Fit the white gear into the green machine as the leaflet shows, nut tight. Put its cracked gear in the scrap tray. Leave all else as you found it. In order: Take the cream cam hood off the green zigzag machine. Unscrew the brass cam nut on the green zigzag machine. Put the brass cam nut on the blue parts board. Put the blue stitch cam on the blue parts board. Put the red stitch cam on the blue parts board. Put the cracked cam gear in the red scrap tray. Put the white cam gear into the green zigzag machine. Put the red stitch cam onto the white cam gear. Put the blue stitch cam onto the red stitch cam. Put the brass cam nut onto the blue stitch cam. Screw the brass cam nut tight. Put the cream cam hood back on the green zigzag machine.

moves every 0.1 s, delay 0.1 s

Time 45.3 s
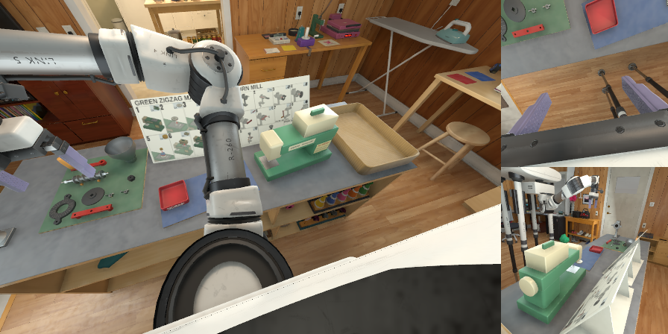C553 R402572296500600500596500528110e483536329

hold
B500497500
B500491500
B500482500
B500474500
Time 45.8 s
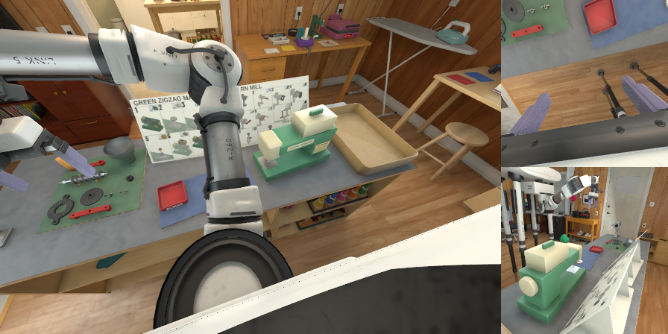C553 R405572295500600500596499528110e485536328

B500468500
B500465500
B500464500
B500465500
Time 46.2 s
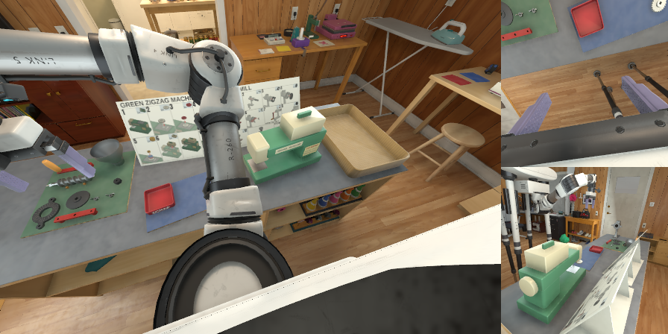C554 R403575297500600500596500527110e482538329

B500469500
B500476500
B500484500
B500492500
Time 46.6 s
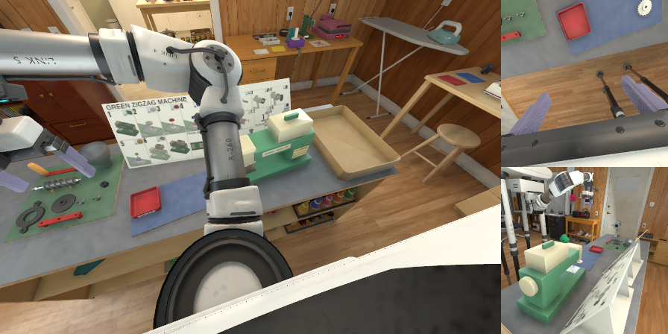C553 R404574297500600500596500528110e483538330

hold
hold
hold
hold
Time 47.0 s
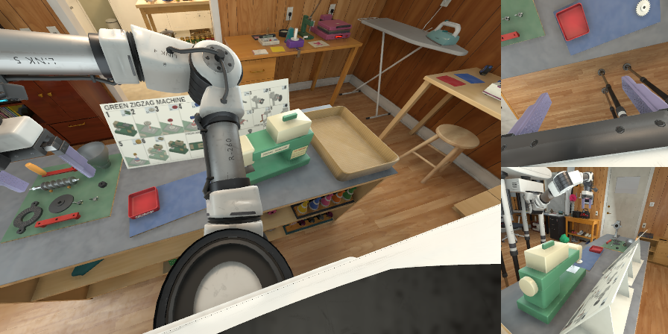C553 R403574296500600500596500528110e484538330

hold
R507501505500502500460
R516502511500505500460
R529502519500509500460
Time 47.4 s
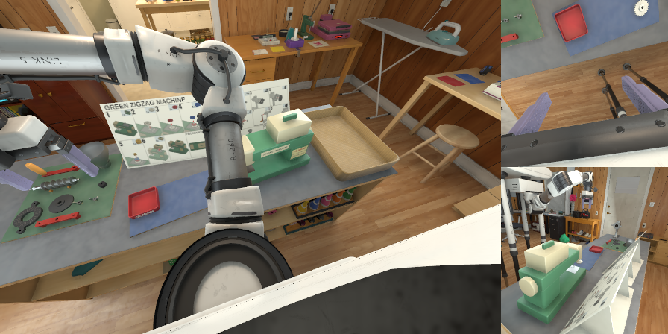C553 R405575298500600500597500526110e485538330

R539503525500512500500
R544504529500513500500
R545505530500514500460
R545505530500514499460
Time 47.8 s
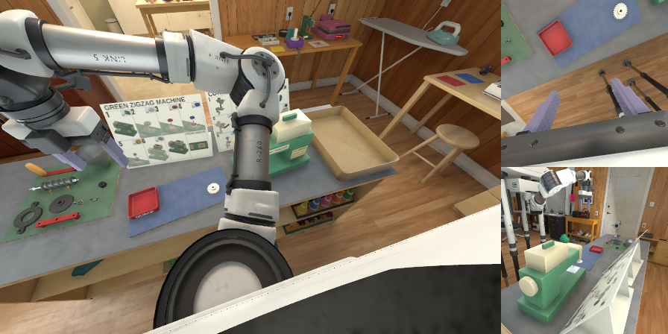C553 R422576309500600500600500509073e503541332

R546504530500514499500
R546504530500514499500
R546504530500514500500e550501481
R545505530500514500500e550493474
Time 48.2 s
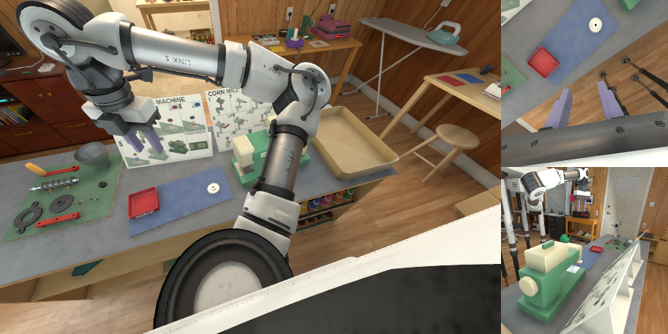C553 R442578322500600500599500487040e525546329

R546505530500514499500e544498475
R546505531500514499500
R546505531500514500500e534508479
R546504530500514500500e532495472
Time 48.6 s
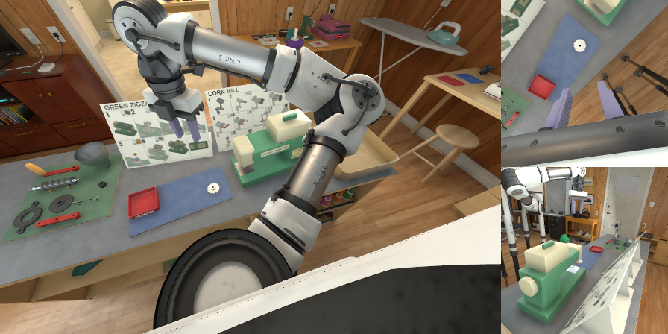C553 R462580335500600500594500466040e545546318

R546504530500514500500e528493472
R545505530501514500500
R545506531501514499500
R546505531500514499500
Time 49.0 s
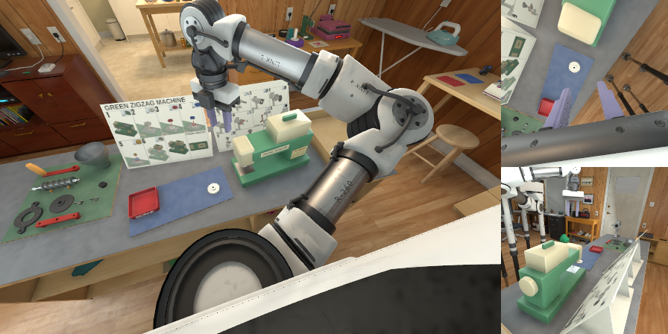C553 R482583348499600500585500447040e558547307

R546505530500514500500
R546505530500514500500
R546506530500515500500
R545506530501514499500
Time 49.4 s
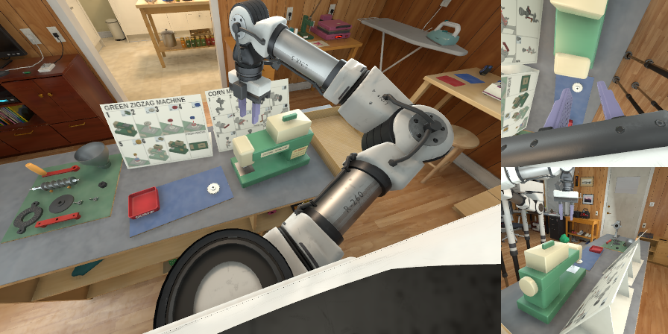C553 R502585362499600499572500430040e564550302

R545506530501514499500e503493492
R545506530500514500500e500487492
R545506530501514500500e499493497
R544507530501514500500
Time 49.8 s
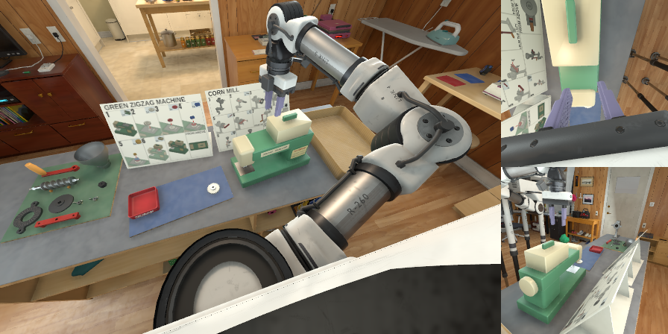C553 R522587374499600499555500417040e566549298

R540508528501513500500
R530508521500509499500
R519507514500506499500
R508504507
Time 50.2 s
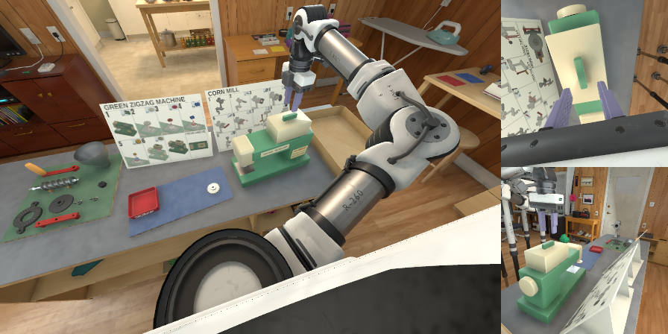C553 R538591385500600499540499409040e565550300

R502502502501501500500
hold
hold
hold
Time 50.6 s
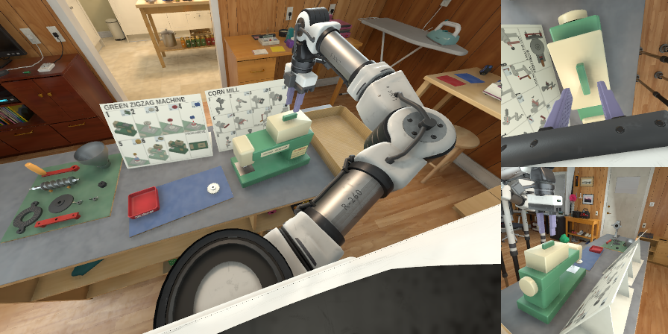C553 R539592386500600500539500408040e565551301

hold
R499499501
hold
R499500500
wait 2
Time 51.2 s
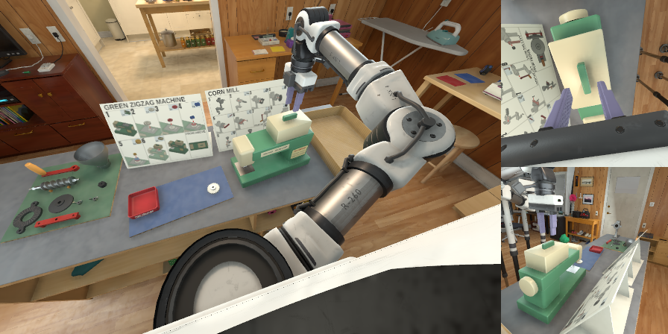C553 R539591386500600500539500408040e565551301

hold
R501508501
R502517501
R502524501500499500500
R501526500
